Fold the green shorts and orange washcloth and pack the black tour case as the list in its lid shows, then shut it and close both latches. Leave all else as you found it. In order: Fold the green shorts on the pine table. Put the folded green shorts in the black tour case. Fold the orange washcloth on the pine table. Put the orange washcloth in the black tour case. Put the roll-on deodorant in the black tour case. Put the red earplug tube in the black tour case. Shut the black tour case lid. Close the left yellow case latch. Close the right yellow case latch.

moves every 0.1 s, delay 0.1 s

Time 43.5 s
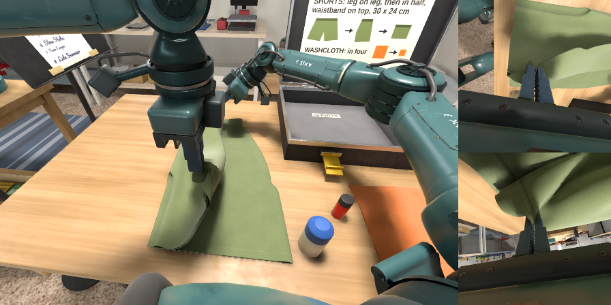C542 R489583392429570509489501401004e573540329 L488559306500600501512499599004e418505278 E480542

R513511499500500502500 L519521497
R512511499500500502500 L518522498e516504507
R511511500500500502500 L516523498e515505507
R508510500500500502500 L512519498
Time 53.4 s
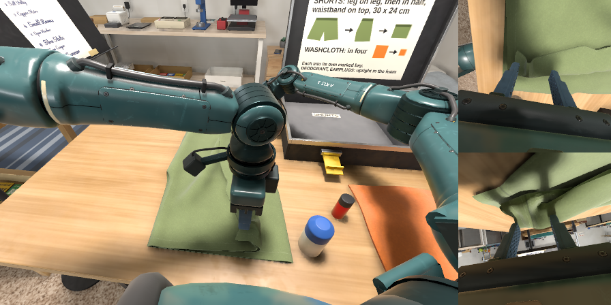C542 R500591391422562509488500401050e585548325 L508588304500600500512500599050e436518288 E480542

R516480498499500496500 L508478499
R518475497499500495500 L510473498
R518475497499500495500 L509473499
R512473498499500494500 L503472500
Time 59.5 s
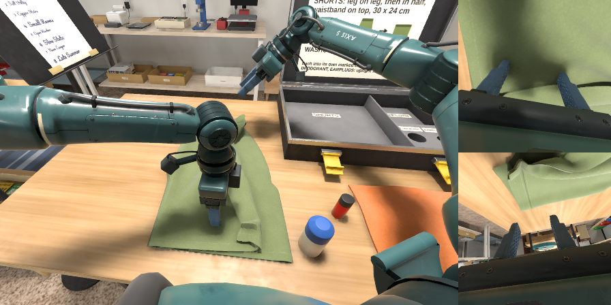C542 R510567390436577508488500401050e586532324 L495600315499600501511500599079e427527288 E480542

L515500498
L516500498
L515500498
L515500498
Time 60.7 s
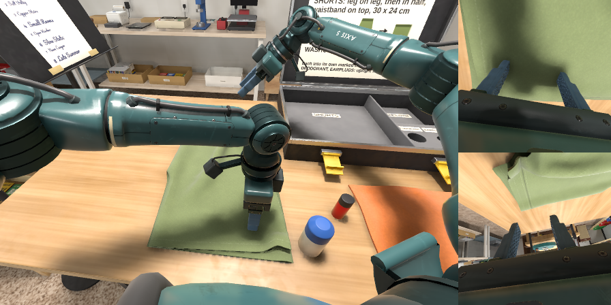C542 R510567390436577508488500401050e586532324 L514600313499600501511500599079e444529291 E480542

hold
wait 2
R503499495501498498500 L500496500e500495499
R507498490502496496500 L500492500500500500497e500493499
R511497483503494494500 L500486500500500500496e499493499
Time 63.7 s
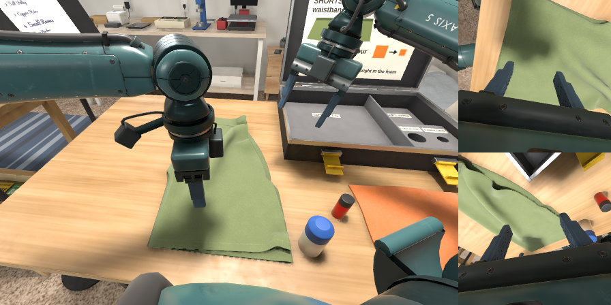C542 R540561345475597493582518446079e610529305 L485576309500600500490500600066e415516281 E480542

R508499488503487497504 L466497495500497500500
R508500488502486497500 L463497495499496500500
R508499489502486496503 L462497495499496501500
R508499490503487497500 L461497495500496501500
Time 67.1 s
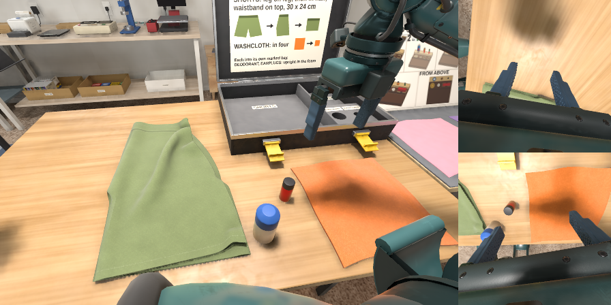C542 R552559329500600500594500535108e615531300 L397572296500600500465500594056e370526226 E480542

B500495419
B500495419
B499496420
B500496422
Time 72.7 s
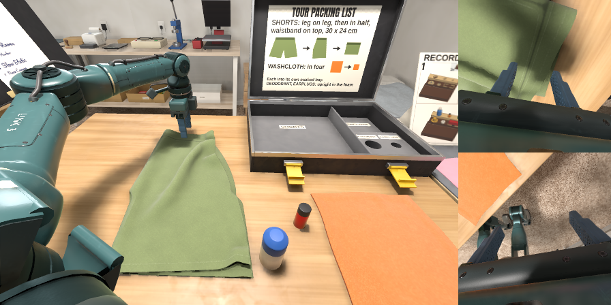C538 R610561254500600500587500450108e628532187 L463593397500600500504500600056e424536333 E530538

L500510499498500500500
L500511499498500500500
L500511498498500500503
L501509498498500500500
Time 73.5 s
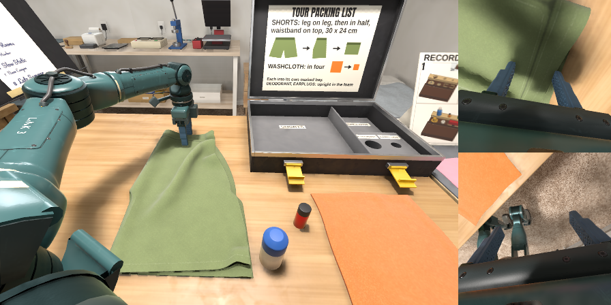C538 R610561254500600500587500450108e628532187 L463600396500600495504505600062e426538334 E530538

hold
L500502500
L500505500
L500507500
L500506500
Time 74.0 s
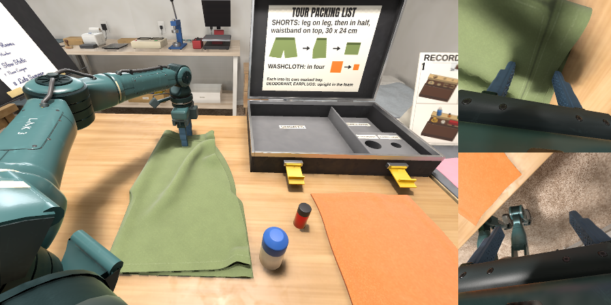C538 R610561254500600500587500450108e628532187 L463601396500600495504505600062e426539334 E530538

L500505499
hold
L500505500
hold
hold
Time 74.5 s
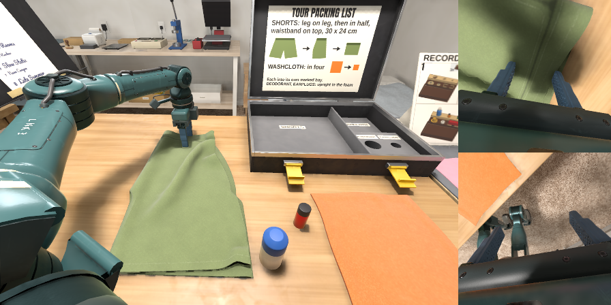C538 R610561254500600500587500450108e628532187 L463602397500600496504504600061e426539334 E530538

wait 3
L500505499498500501494
L500505497
L500505496499500500490
L499505495
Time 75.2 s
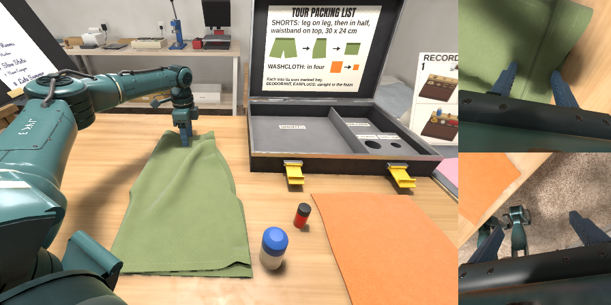C538 R610561254500600500587500450108e628532187 L463601396500600496503504600052e426539334 E530538

L499504496498501500492
L498504496
L499505495499500501494
L499505495
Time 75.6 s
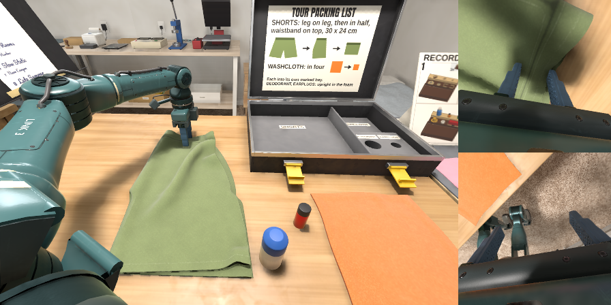C538 R610561254500600500587500450108e628532187 L463602395500600496504504600039e425539334 E530538

L499505495498500500493
L498504495498500500500
L498505495499500501493
L499505495499500501500
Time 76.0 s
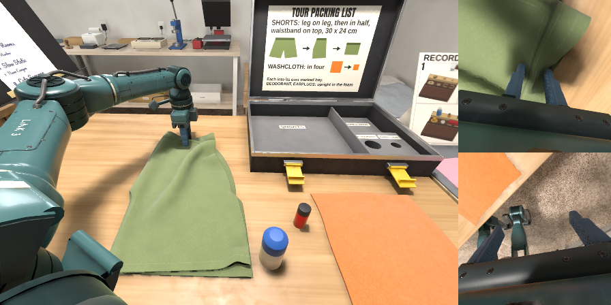C538 R610561254500600500587500450108e628532187 L463601394500600496504504600027e423539333 E530538

L499505495499500500494
L499505495
L498505495498500500493
L498505495498500501500
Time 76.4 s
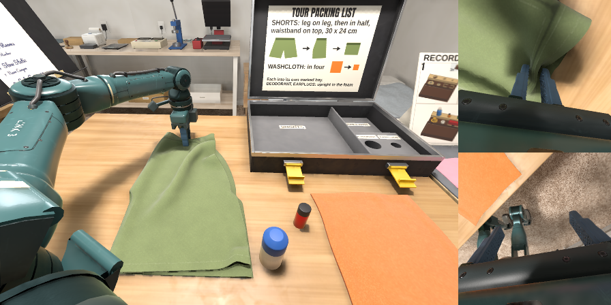C538 R610561254500600500587500450108e628532187 L463601393500600496504504600015e422539332 E530538

L498505495499500501495
L499505495
L499506496499500500494
L499505496498500500494
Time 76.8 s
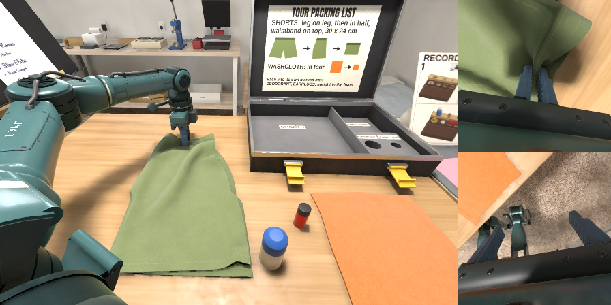C538 R610561254500600500587500450108e628532187 L463601391500600496504504600010e421539332 E530538

L499505495498500501495
L499505496499500501495
L498505498499500500495
hold
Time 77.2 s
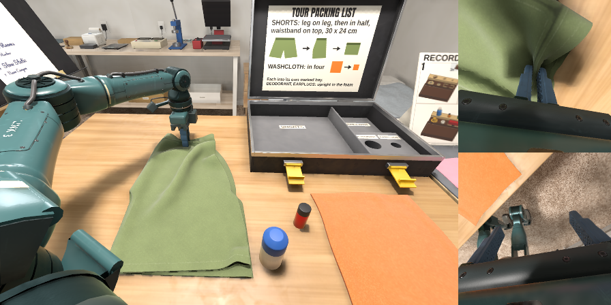C538 R610561254500600500587500450108e628532187 L463601390500600496504504600010e420539332 E530538

hold
L499506498499500501500
hold
hold
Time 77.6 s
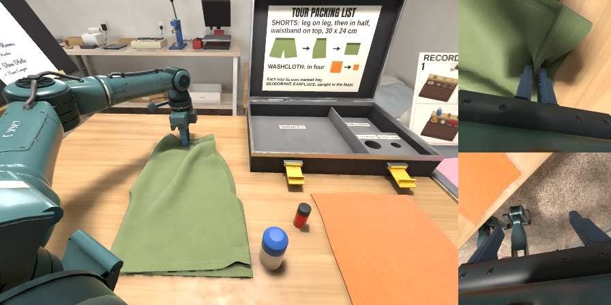C538 R610561254500600500587500450108e628532187 L463601391500600496504504600010e420539332 E530538

L499499499501500500500
L498495498502500501500
L498489497503500501500
L499482497505500500500
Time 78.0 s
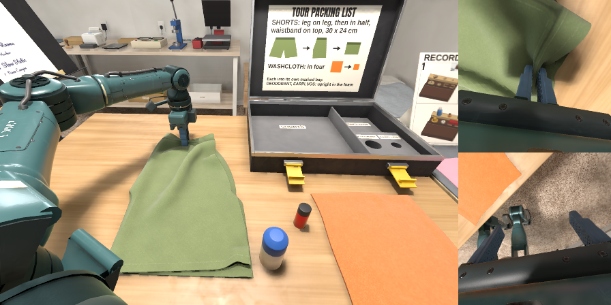C538 R610560254500600500587500450108e628532187 L462600390500600498504502600010e419538331 E530538

L499479498507500500500
L499481498507499500500
L500482496508499499500
L500482495508500499500
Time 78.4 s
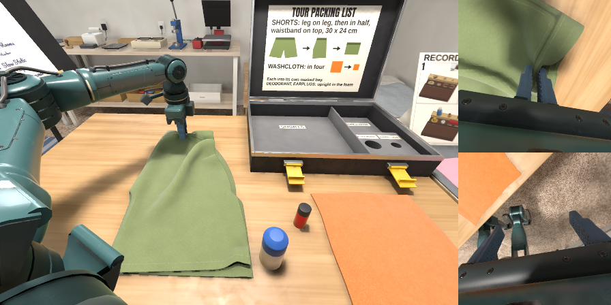C538 R610560254500600500587500450108e628532187 L462592389500600508503492600010e414536328 E530538

L500483494508500500500
L500484493509500500500
L500485492509500500500
L499486492508500499500
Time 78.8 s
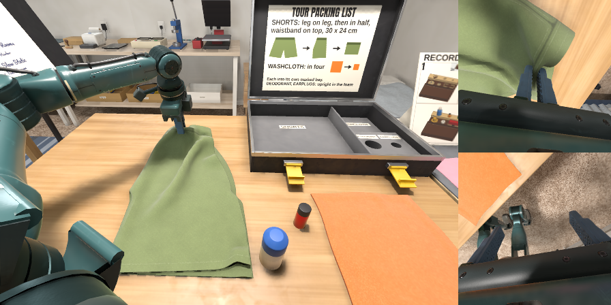C538 R610560254500600500587500450108e628532187 L462584386500598521503479598010e408535324 E530538

L500490493506500499500
L500494495504500500500
L500497497502500500500
hold
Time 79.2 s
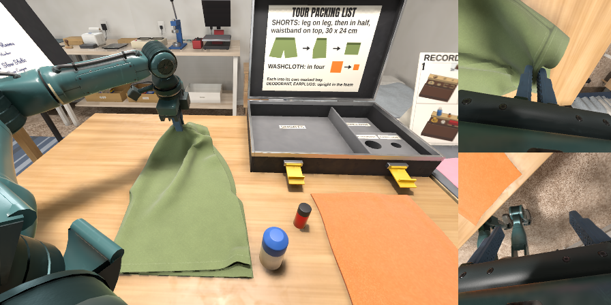C538 R610560254500600500587500450108e628532187 L462580383501596529503471596010e404536321 E530538

hold
hold
L500498499501500500500
L500494497502500500500
L500490494503500500500
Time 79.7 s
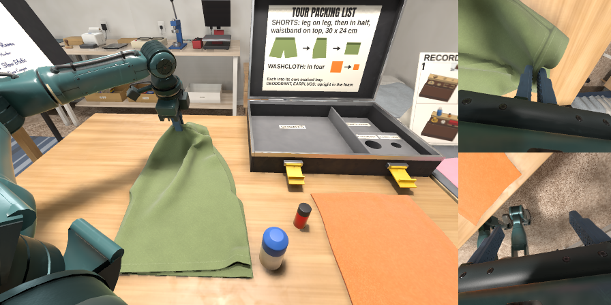C538 R610561254500600500587500450108e628532187 L462580383501595530503470595010e403536320 E530538

L501487492503500500500
L501486492503500500500
L500486493503500500500
L500489494503500500500
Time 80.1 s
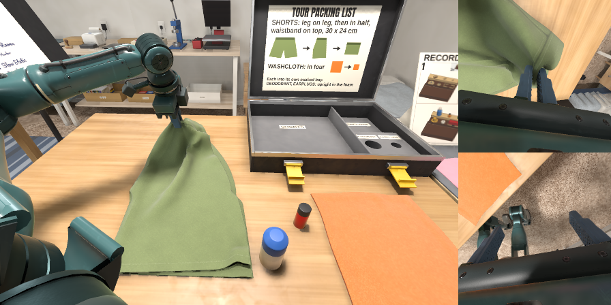C538 R610561254500600500587500450108e628532187 L462575380501594534503466594010e401535318 E530538

L501492495
L501496497501500500500
L500499499
hold
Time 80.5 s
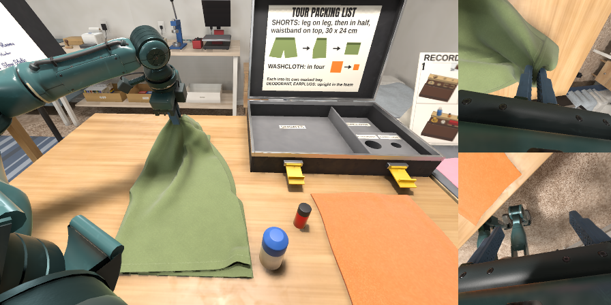C538 R610561254500600500587500450108e628532187 L462571378501593537504463593010e400535317 E530538

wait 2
B499500500
B492496500
B480490500
B467483501
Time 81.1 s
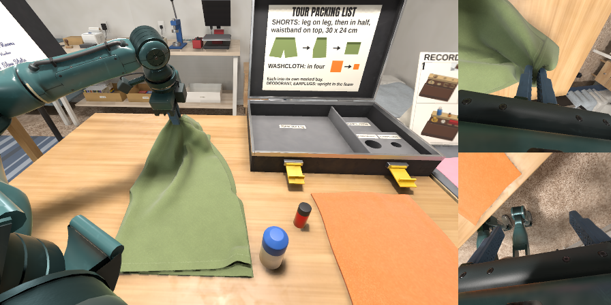C538 R610560254500600499587500451108e628532185 L462572378501593537503463593010e400535315 E530538

B456478501
B450475501
B449474501
B453476501
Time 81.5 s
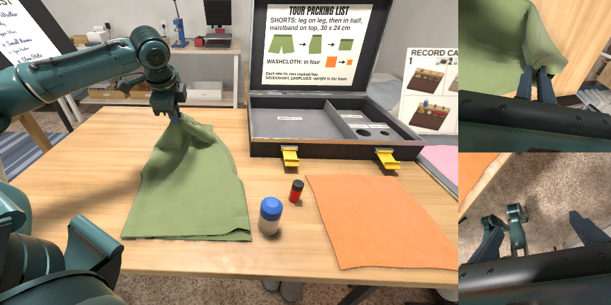C538 R610561254500600500587500450108e628532187 L462572378501593538504462593010e400535317 E530538

B461481500
B474487500
B488494500
hold
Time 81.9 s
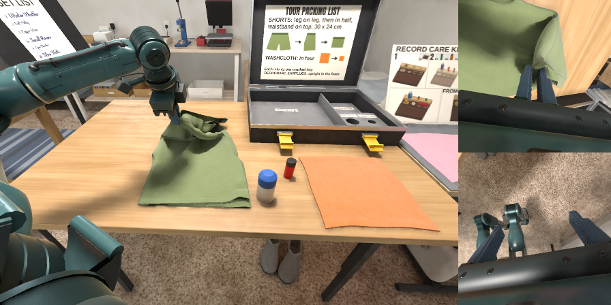C538 R610560254500600500587500450108e628532188 L462571378501592538504462592010e400535318 E530538

hold
hold
hold
hold
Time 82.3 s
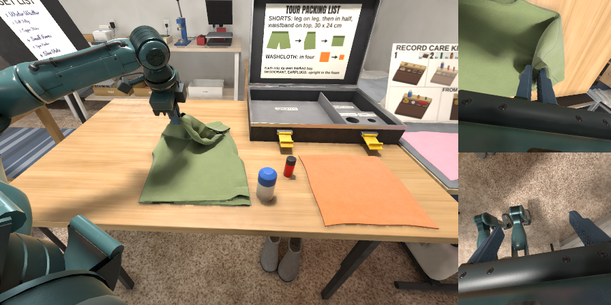C538 R610561254500600500587500450108e628532187 L462572378501593537503462593010e400535317 E530538

hold
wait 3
L500500502
L500500503 B498499500
L500500505 B496498500
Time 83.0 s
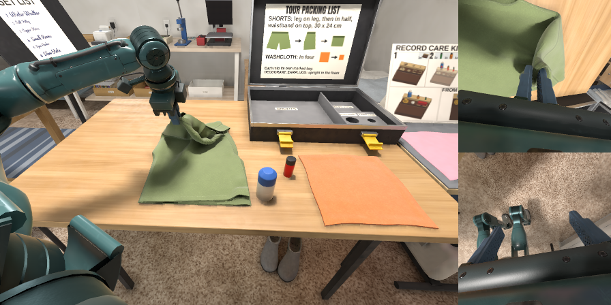C538 R610561254500600500587500450108e628532187 L462572378501593538503462593010e400535317 E530538

L501499506 B494497500
L501499508 B492496500
L501500510 B491495500
L500500511 B490495500
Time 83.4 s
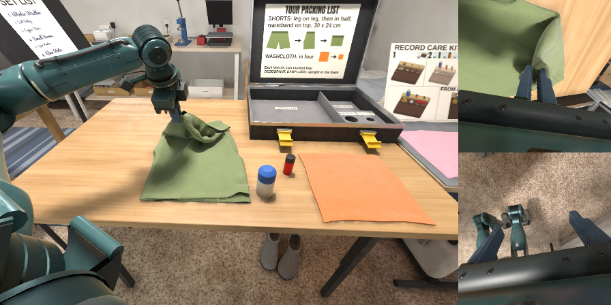C538 R610561254500600500587500450108e628532187 L462572381501593537504463593010e401535318 E530538

L501500512 B489495500
L501500513 B488494500
L501499514 B487493500
L501499515 B487493500
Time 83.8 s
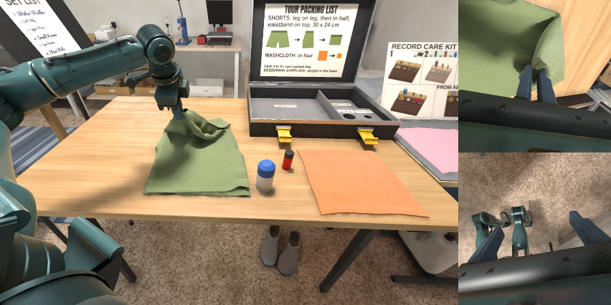C538 R610560254500600500587500450108e628532187 L463572386501593537504463593010e404534321 E530538

L501500516 B486493500
L500500516 B485493500
L501500516 B485492501
L501500516 B485492501
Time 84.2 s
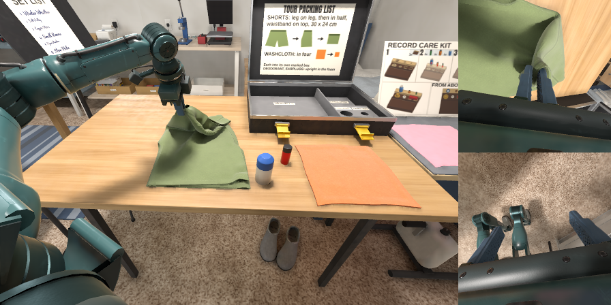C538 R610561254500600500587500450108e628532187 L463572393501593537504463593010e407534323 E530538

L501500516 B486493500
L501499516 B486493500
L501500515 B486493500
L501500514 B486493500
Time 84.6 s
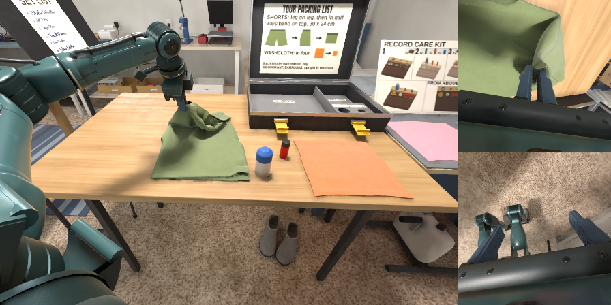C538 R610560254500600500587500450108e628532187 L463572400501593537503463593010e412533326 E530538

L501499513 B488494500
L501500513 B489494500
L501500512 B490495500
L500500510e507495503 B491495500
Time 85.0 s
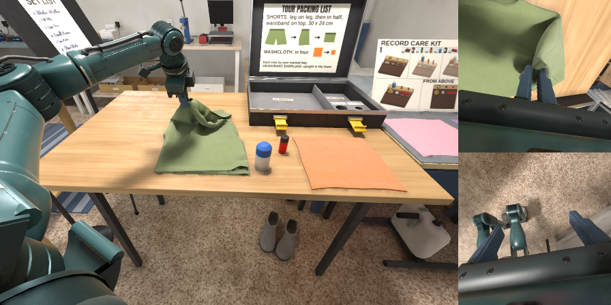C538 R610561254500600500587500450108e628532187 L463572406501593537504463593010e416533328 E530538

L500499508 B492496500
L501500507 B494497500
L500500505 B495498500
L500500504 B497499500
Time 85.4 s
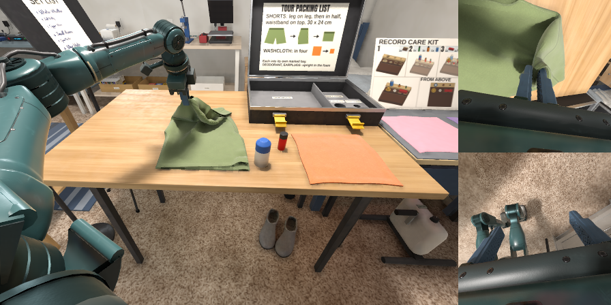C538 R610560254500600500587500450108e628532187 L464571410501593538504462593010e418531330 E530538

hold
hold
L500501500
hold
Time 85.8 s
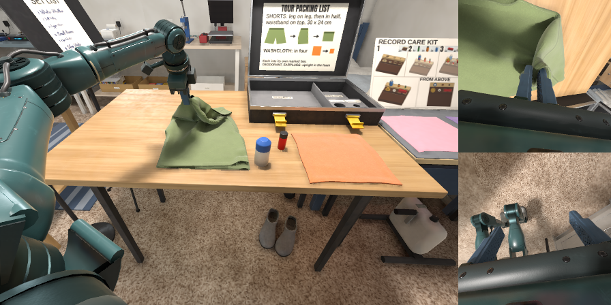C538 R610560254500600500587500450108e628532187 L464571410501593538504462593010e419531330 E530538

hold
L500496500502500500500
L501491499503500500500
L502486498505500499500
L501484496508500499500
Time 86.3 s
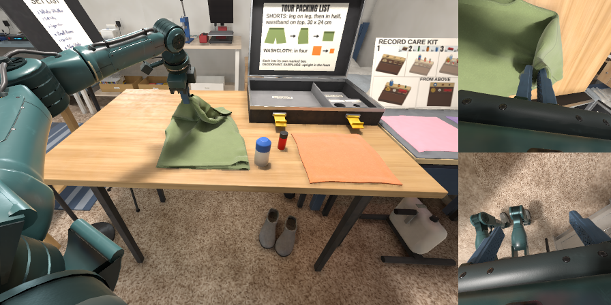C538 R610560254500600500587500450108e628532187 L464570410501592540504460592010e418531330 E530538

L501485494509500499500
L501488493508500500500
L501491493508501500500
L501493492508501499500
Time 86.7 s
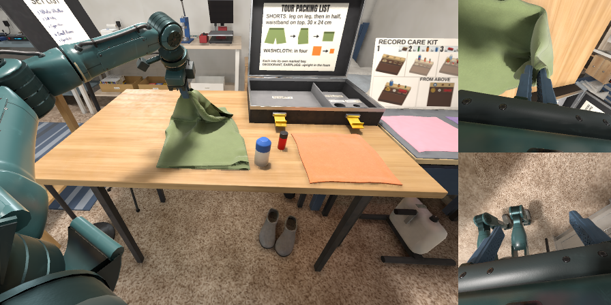C538 R610560254500600500587500450108e628532187 L464564408502586550503450586010e413531327 E530538

L500497489508500499500
L500500487507500499500
L501503485507500500500
L500505483506500500500
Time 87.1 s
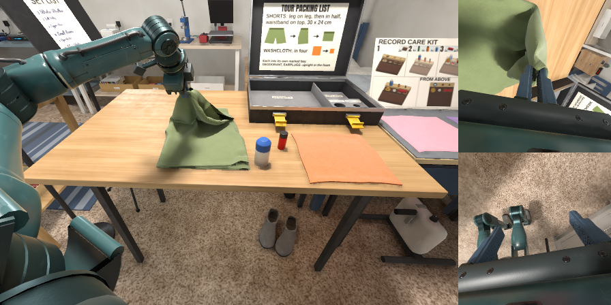C538 R610560254500600500587500450108e628532187 L465562404503580560504439580009e407533323 E530538

L499507481506500499500
L499509480506500499500
L499509483505500500500
L499507488504500500500
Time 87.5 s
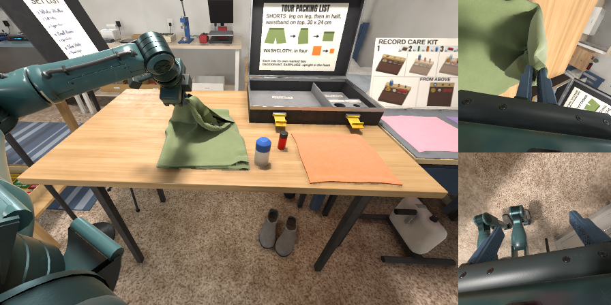C538 R610560254500600500587500450108e628532187 L465565396503573568503432573009e401536318 E530538

L500504494
hold
hold
hold
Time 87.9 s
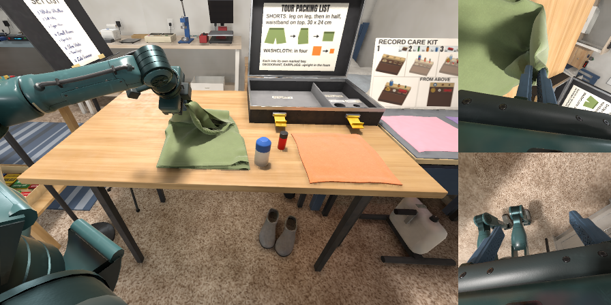C538 R610560254500600500587500450108e628532187 L465567393503571571503429571009e399537316 E530538

hold
L501499500 B501500501
L503499499 B501501503
L505500499500501500500 B502501505
L507500498 B503501506
L510500497500502500500 B504502508
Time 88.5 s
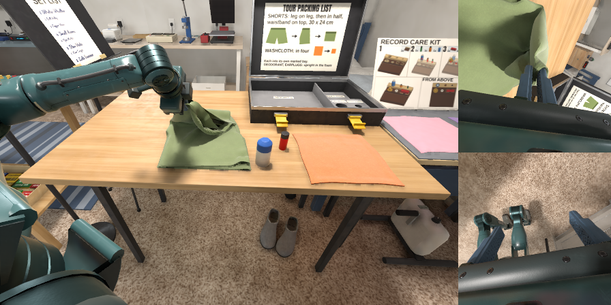C538 R610560254500600500587500450108e628532187 L466567393504571571504429571009e399537317 E530538

L512500496500502500500 B505502510
L513500495500502500500 B506503512
L515500495500503500500 B507503513
L517500495500503500500e506494505 B507503515
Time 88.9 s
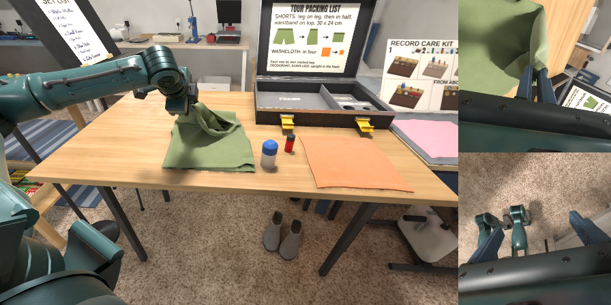C538 R610560254500600500587500450108e628532187 L471567391506571571506429570009e401537319 E530538

L518500494500503500500 B508503517
L520499492500504500500 B509504518
L520501492500504500500 B509505519
L521501492500504500500 B510505520
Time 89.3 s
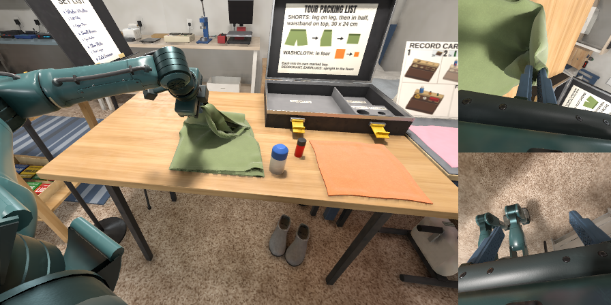C538 R610560254500600500587500450108e628532187 L478567389509571570509429570009e404535321 E530538

L523499490500504500500 B510505521
L525499489500505500500 B511505522
L525500489500505500500 B511505523
L524500488499505499500 B512505524
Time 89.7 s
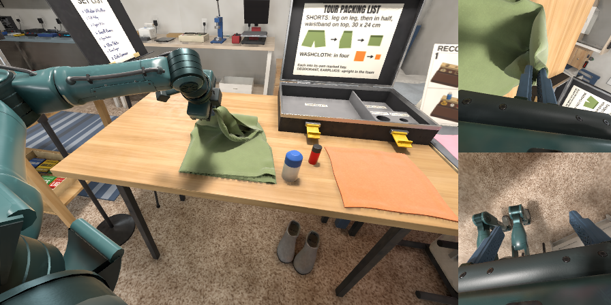C538 R610560254500600500587500450108e628532187 L488567385513570570514429569009e409534325 E530538

L525500487499505500500e514495508 B512505524
L525500487500505500500e516493508 B512505524
L525500487500504500500e515494508 B511506524
L525500486500505500500e514495507 B512506525
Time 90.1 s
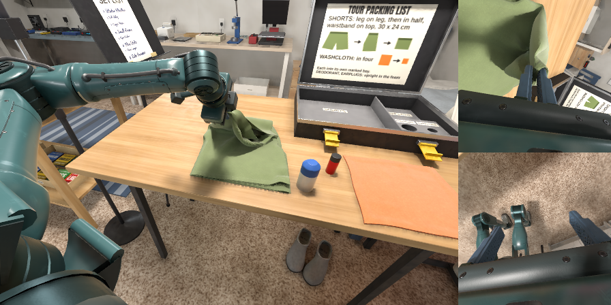C538 R610560254500600500587500450108e628532187 L499567379518571568519429568009e415532328 E530538

L524500485500505500500 B512506525
L524500485500505500500 B512505524
L523500485500505500500 B511505523
L522500485500504499500 B511505523
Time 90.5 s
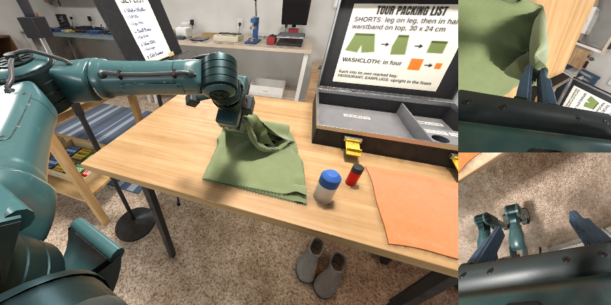C538 R610560254500600500587500450108e628532187 L510567373523571567524429567009e422530331 E530538

L522499484500504499500 B511505523
L521500485500505500500 B511505522
L520500486500505500500e515494504 B510505521
L518500486500504500500 B510505520
